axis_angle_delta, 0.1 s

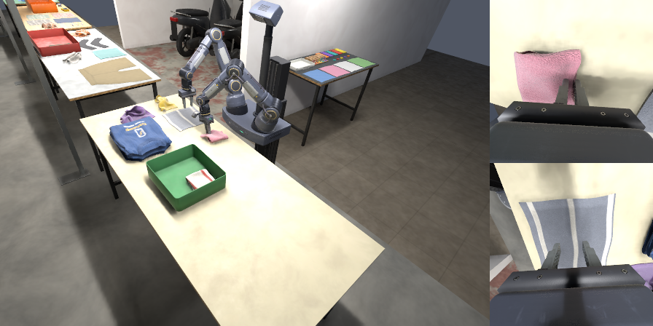R 377 -297 125, 0 0 -100, 100 0 0, 43. L 360 -74 20, 0 26 -96, 0 -96 -26, 11. Base. Camera 1208 1197 1045, -53 -55 -64, -76 64 8

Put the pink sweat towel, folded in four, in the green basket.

right position: 0.0 0.0 0.0
left position: 0.1 0.2 -0.1; rotation: -0.97 0.24 0.03 0.4; gripper: 0.8
base: 0.0 0.0 0.0
